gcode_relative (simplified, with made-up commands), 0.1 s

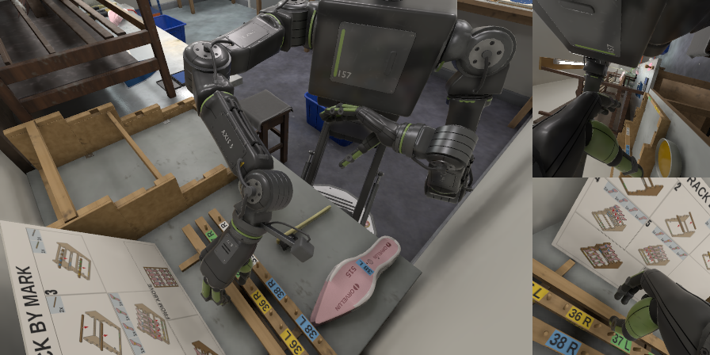R 637 -81 869, 1 2 -100, 92 -40 0, 27, tips 15 26 124, 23 68 126, 6 68 125, -10 40 66, -21 39 60. L 274 -4 989, 20 -74 -64, 67 58 -46, 96, tips 15 12 123, 21 -106 124, 4 -106 125, -13 -107 122, -28 -104 102. Base. Camera 767 60 1387, -60 -30 -75, -44 90 -1

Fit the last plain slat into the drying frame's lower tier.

T1 G91 G1 X-0.1 Y0.6 Z-0.3 A0.0 B0.0 C0.0 S27.2
